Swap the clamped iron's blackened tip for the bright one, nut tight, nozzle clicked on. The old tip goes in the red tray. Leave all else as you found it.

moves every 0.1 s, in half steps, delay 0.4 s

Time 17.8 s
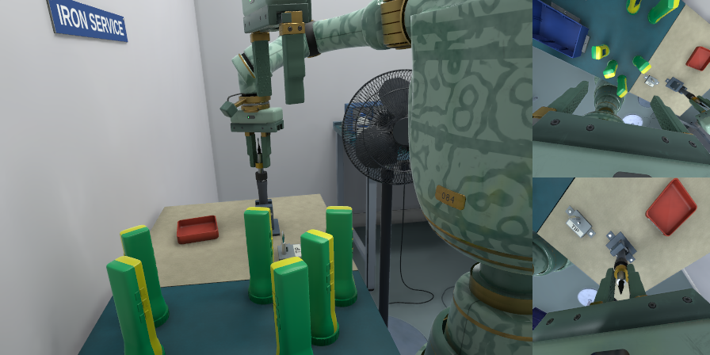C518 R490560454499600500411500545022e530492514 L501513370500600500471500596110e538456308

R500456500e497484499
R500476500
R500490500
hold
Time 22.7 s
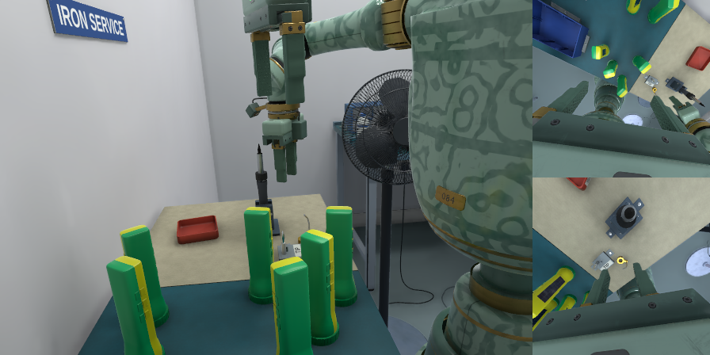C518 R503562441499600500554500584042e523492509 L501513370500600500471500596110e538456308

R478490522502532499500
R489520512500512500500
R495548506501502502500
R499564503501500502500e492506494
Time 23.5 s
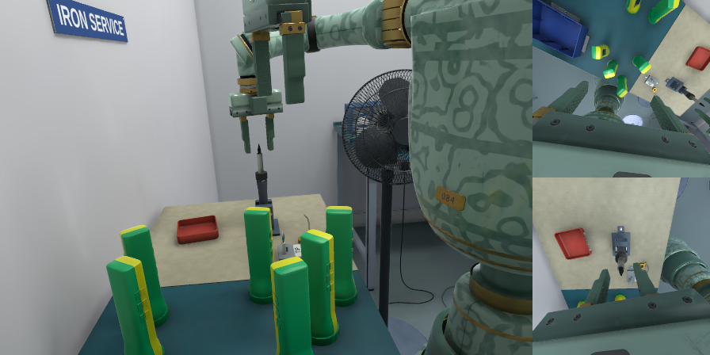C518 R490553454499600500597501522042e531489514 L501513370500600500471500596110e538456308

R502514499
R500502500500500500460
R500498500500500500460
R502498499500500500460
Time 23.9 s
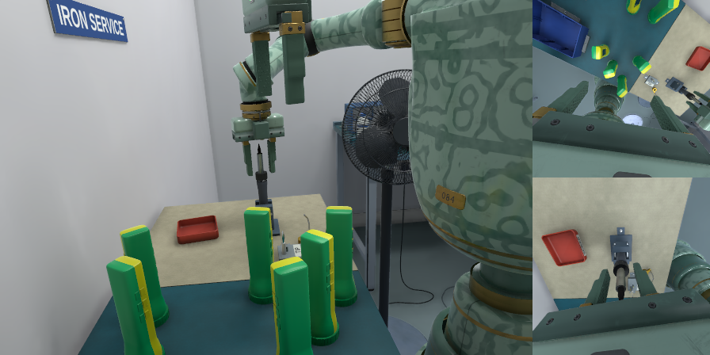C518 R490564454499600501597501522042e529491513 L501513370500600500471500596110e538456308

R500500500
hold
hold
R502500499500454500500
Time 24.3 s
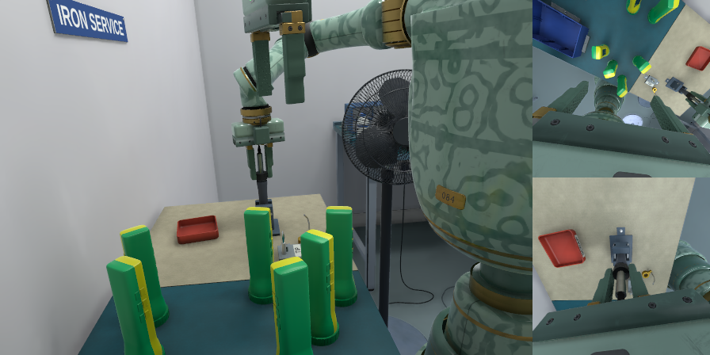C518 R490567454499600500597501523027e528491513 L501513370500600500471500596110e538456308

R502500499500408500500
R503500501500392500500
R503500501500392500500
R503500501500392500500
R503498501501390502500
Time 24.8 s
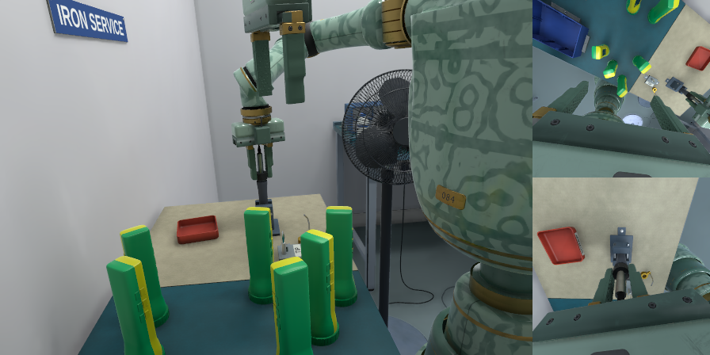C518 R490567454499600500593501536025e528492513 L501513370500600500471500596110e538456308

R503498501501390502500
R503498501500390500500
R503498501500390500500e500498500
R503498501500390500500
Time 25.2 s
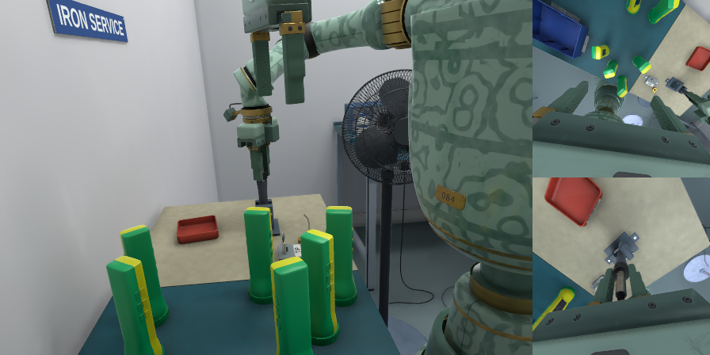C518 R490567454499600500547500588025e529492513 L501513370500600500471500596110e538456308

R501498502500390500500
R501498502500390500500
R500498500500392500500
R500498500500392500500
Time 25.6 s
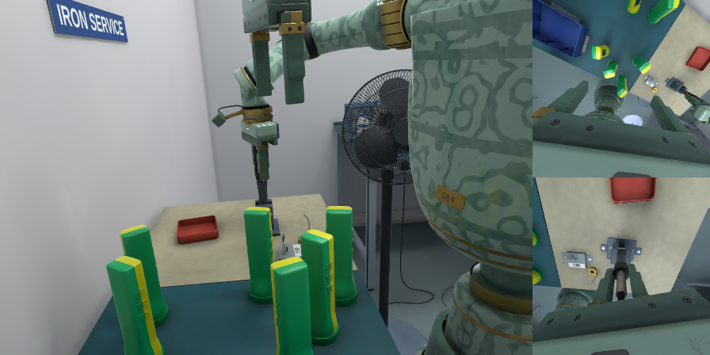C518 R490567455499600501456499590025e529493513 L501513370500600500471500596110e538456308

R498498501500390500500e501496502
R498498501500390500500
R498498501500390500500
R498498501500390500500
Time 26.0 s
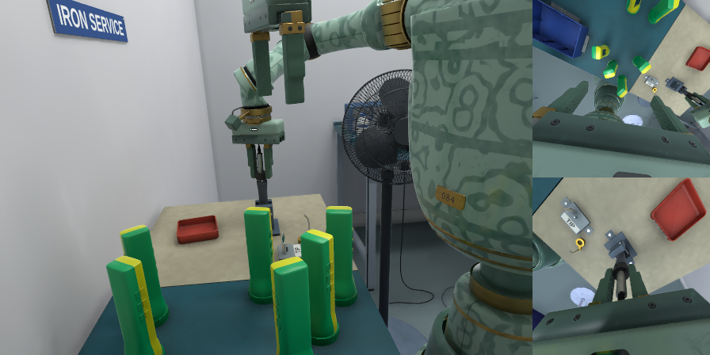C518 R490567455499600501404499527025e529493513 L501513370500600500471500596110e538456308

R497498499500390500500
R497498499500392500500
R497498499501392502500
R497498499501390502500e497496499
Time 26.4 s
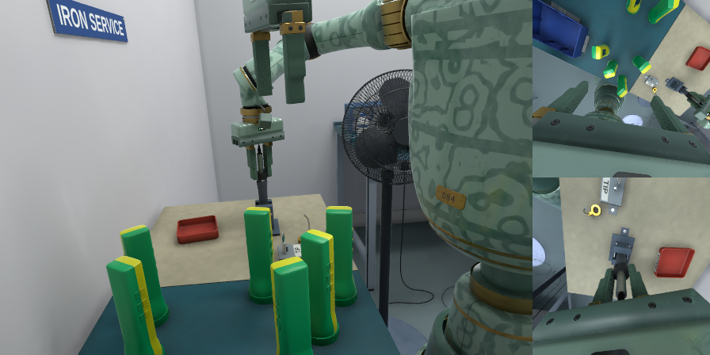C518 R490567455499600500415499447025e529493513 L501513370500600500471500596110e538456308

R499498496501390502500
R499498496501390502500
R499498496501390502500
R499498496501390502500
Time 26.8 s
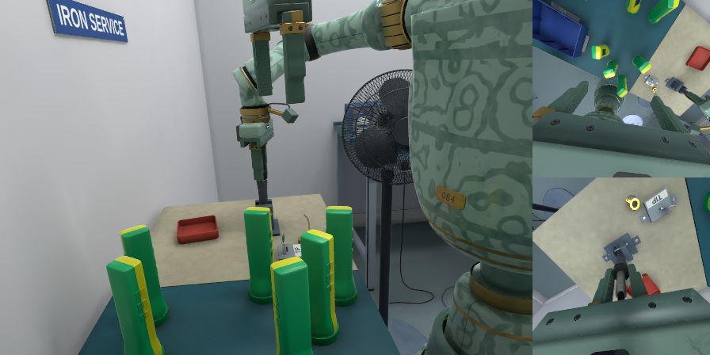C518 R490567455499600500472500404025e529494513 L501513370500600500471500596110e538456308

R499498496501392502500
R501498496501402502500
R499500496501440502500
hold
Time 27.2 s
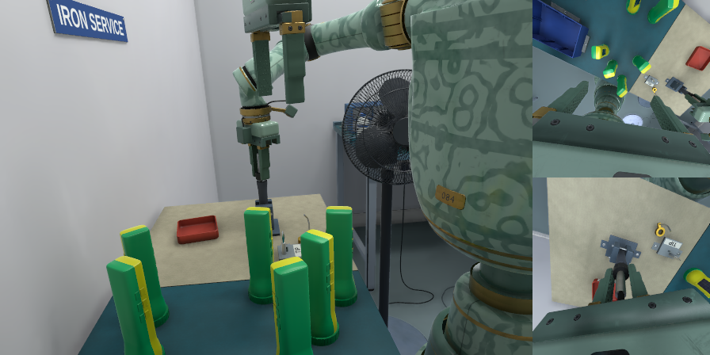C518 R490567454499600500561501421025e529494513 L501513370500600500471500596110e538456308

R499500496501496502500
hold
hold
R499500496501502502513
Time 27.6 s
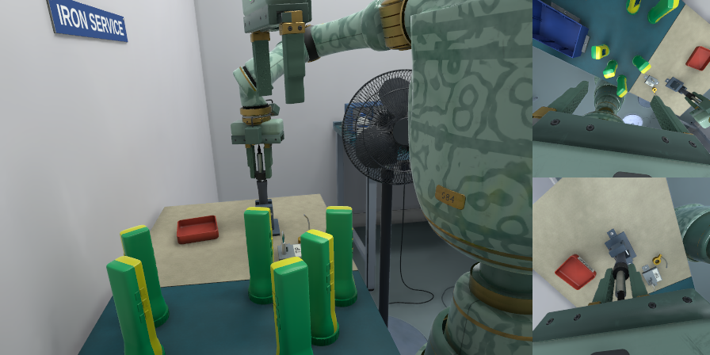C518 R490567454500600501597501476025e529494513 L501513370500600500471500596110e538456308

hold
hold
hold
R502498499498508501500
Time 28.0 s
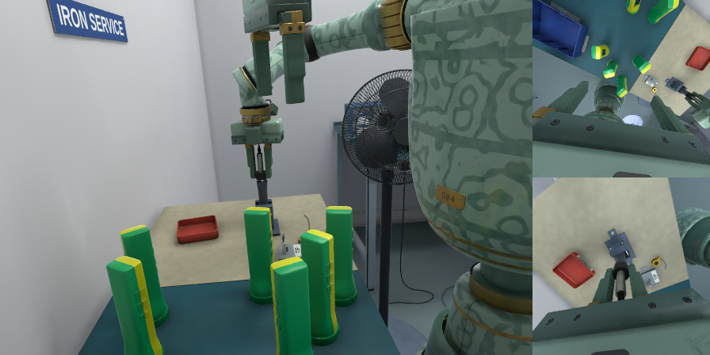C518 R490567454500600501598500478025e529494513 L501513370500600500471500596110e538456308

R502498499498546501500
R501498502500588500500e501492502
R501500502500606500500
R500500500500608500500
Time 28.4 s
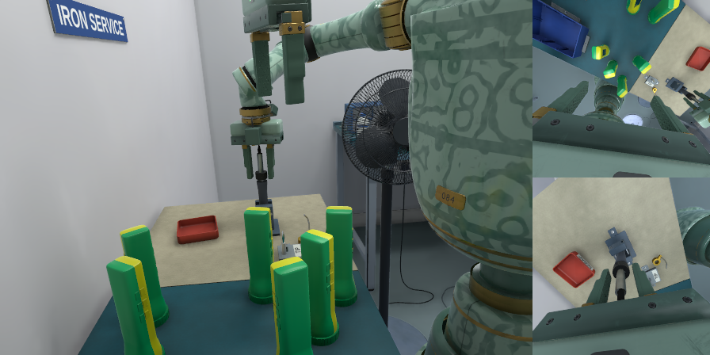C518 R490567454499600501597501478038e528494513 L501513370500600500471500596110e538456308

R502500499500610500500
R502498499500610500500
R502498499500610500500
R501500502500610500500
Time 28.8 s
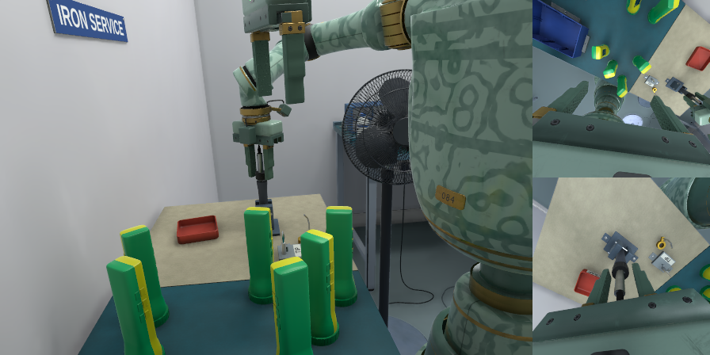C518 R490567454499600500571501430038e529493513 L501513370500600500471500596110e538456308

R501500502500608500500
R500500500500608500500e498492501
R502500499500610500500
R502498499500610500500
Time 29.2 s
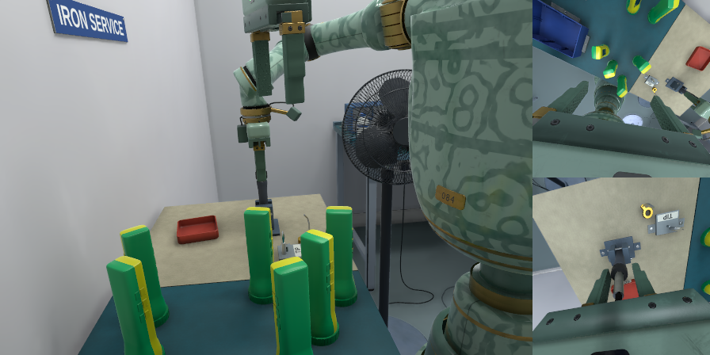C518 R490567454499600500495500400038e529494513 L501513370500600500471500596110e538456308

R503498501499610498500
R501500502498610501500
R500500500500610500500
R502500499500608500500
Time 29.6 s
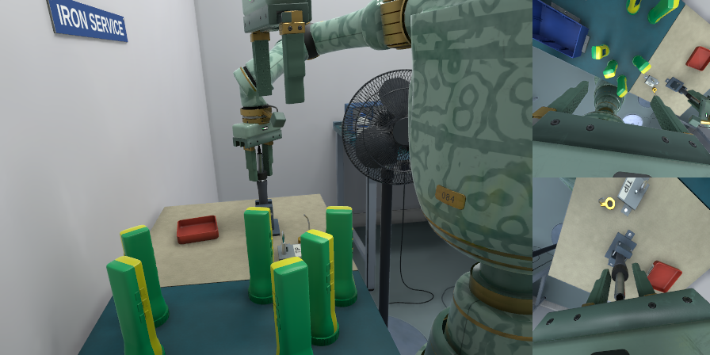C518 R490567454499600501430499428038e528493513 L501513370500600500471500596110e538456308

R502500499500608500500
R501498502498610501500
R501498502498610501500e500492500
R503500501499610498500
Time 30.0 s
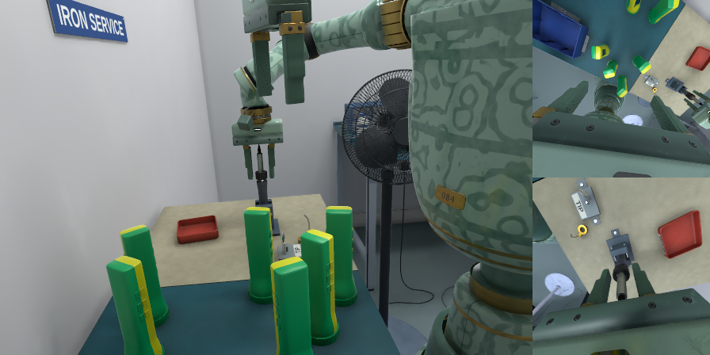C518 R490567454499600501401499515038e529493513 L501513370500600500471500596110e538456308

R500500500499610498500
R500500500500610500500
R501498502500608500500
R503498501500608500500
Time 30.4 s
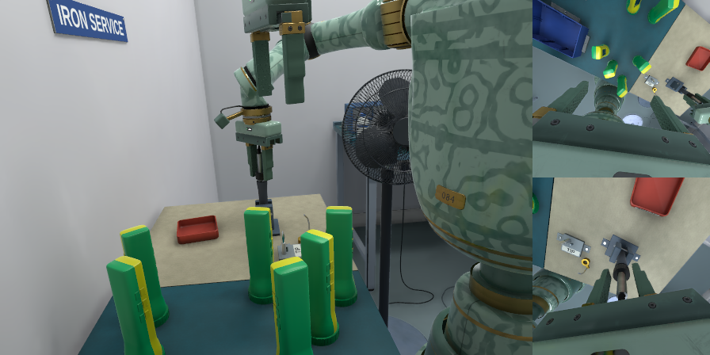C518 R490567455499600500444499583038e529492513 L501513370500600500471500596110e538456308

R503500501500610500500
R500500500500610500500
R500500500498608501500
R500500500498598501500
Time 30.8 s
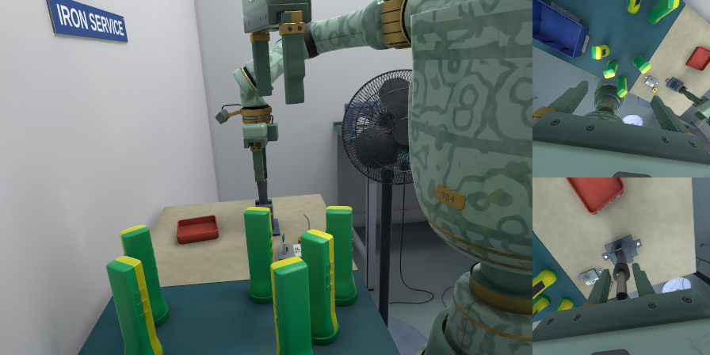C518 R490567455499600501524500597038e529492513 L501513370500600500471500596110e538456308

R501498502500560500500
R502498499500522500500
Re497494499
R500500500500498500462
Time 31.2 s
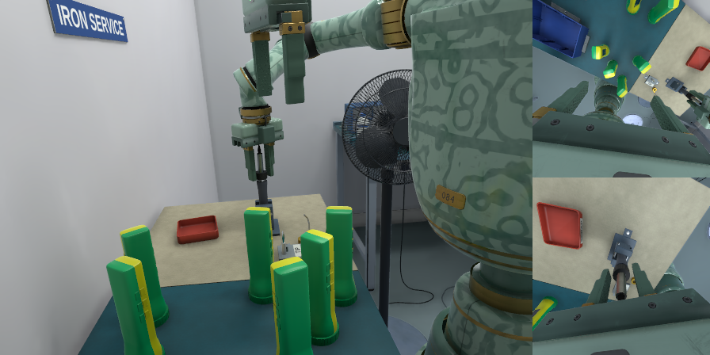C518 R490567455499600500588501548038e529492513 L501513370500600500471500596110e538456308

R500498500
hold
hold
R502498499500492500500
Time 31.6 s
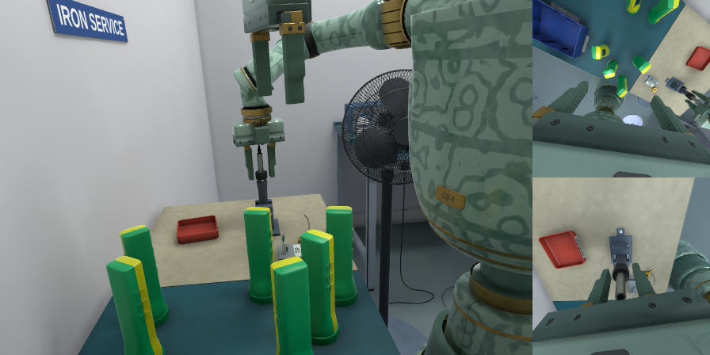C518 R490567455499600500598501522038e529492513 L501513370500600500471500596110e538456308

R502498499500454500500
R502498499500414500500
R502498499500394500500
R502498499501390502500
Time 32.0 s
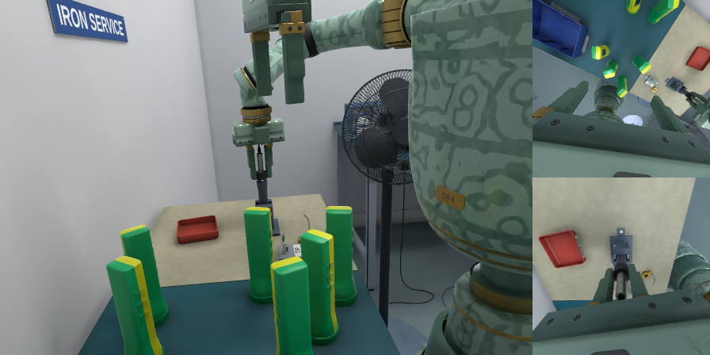C518 R490567455499600500597501523026e529491513 L501513370500600500471500596110e538456308

R502498499501390502500
R502496499501392502500
R502496499501392502500
R502496499501390502500e501494502
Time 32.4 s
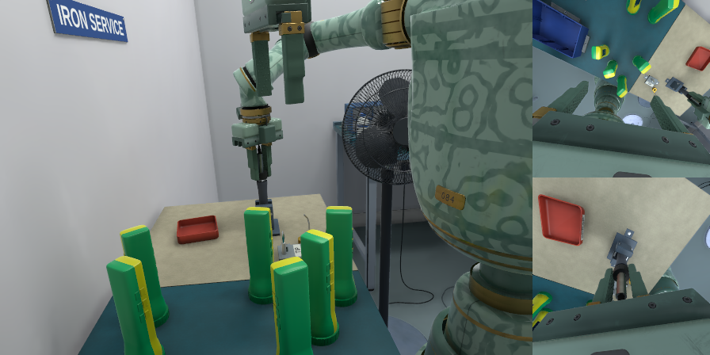C518 R490567455499600500571501570026e529492513 L501513370500600500471500596110e538456308

R502496499501390502500
R502496499501390502500
R502496499501390502500
R502494499501390502500
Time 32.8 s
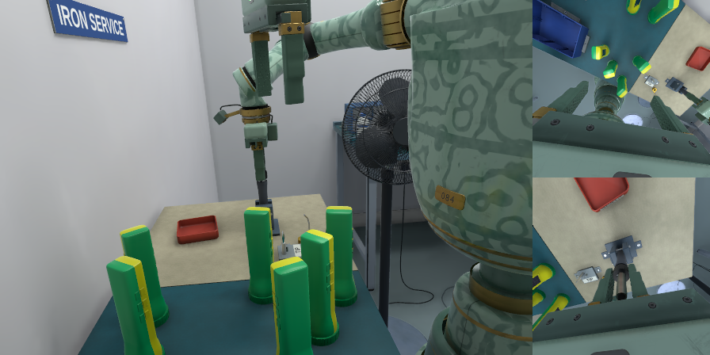C518 R490567455500600500507500600026e529493513 L501513370500600500471500596110e538456308

R502494499501390502500
R502494499501392502500
R503494501501392502500
R501494502499390503500
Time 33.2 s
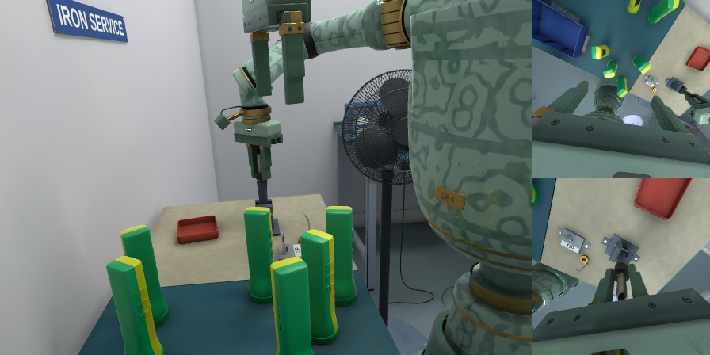C518 R490567454500600501423499564026e528492513 L501513370500600500471500596110e538456308

R501492502499390503500e503492501
R501492502501390502500
R501492502501390502500
R501492502499392503500
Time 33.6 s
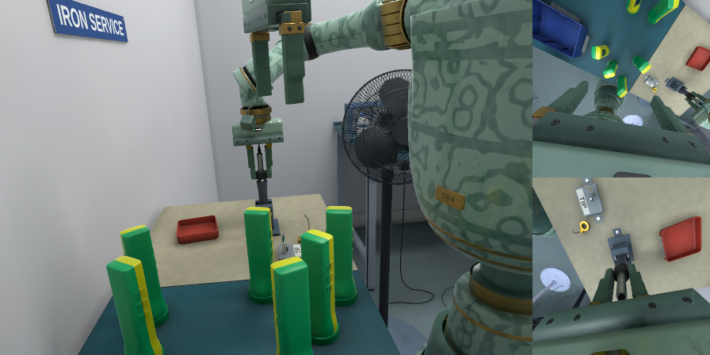C518 R490567454500600501401500486026e529493513 L501513370500600500471500596110e538456308

R501492502499392503500
R501492502499390503500
R500490500500390500500
R500490500500390500500
